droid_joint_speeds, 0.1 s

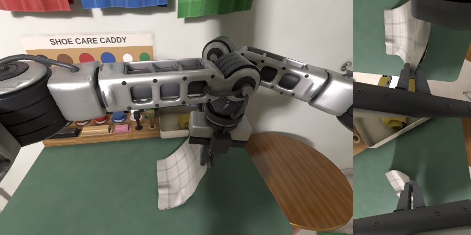R joints 82 37 -75 92 -94 96 67, 488 -153 947, 2 9 -100, -23 -97 -9, 6. L joints 94 -12 -90 78 -88 94 -102, 367 -131 946, 5 8 -100, -20 -98 -8, 12. Torso joints 377. Base. Head -10 37. Camera 126 -15 1264, 79 -14 -60, -17 -98 0

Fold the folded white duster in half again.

[0.05, 0.23, 0.12, 0.21, 0.04, -0.02, 0.49, 0.94, 0.17, -0.05, 0.07, -0.03, 0.00, 0.10, -0.30, 0.91, 0.000, 0.000, 0.000, 0.00, 0.00, 0.00]
